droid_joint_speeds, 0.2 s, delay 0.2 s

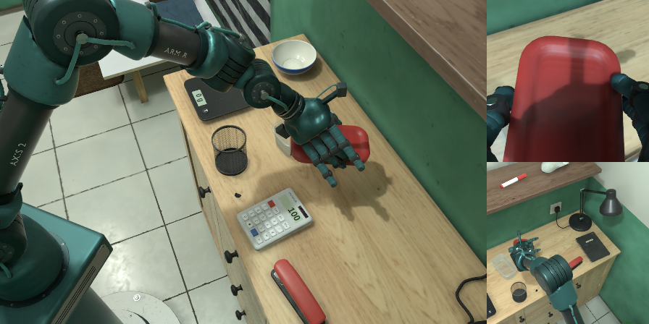R joints 40 34 103 20 1 106, 495 -540 930, 26 -66 -71, -91 -42 6, 89, tips 0 -56 144, 35 96 135, 12 46 147, -12 56 146, -35 98 134. Camera -131 -616 1691, 53 26 -81, 39 -92 -5

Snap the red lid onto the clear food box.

[0.18, -0.01, 0.05, -0.67, -0.11, -0.57, 0.42, 0.000, 0.000, 0.000, 0.000, 0.000, 0.000, 0.000, 0.009, 0.000, 0.000, 0.000, 0.000, 0.000, 0.000, 0.000]
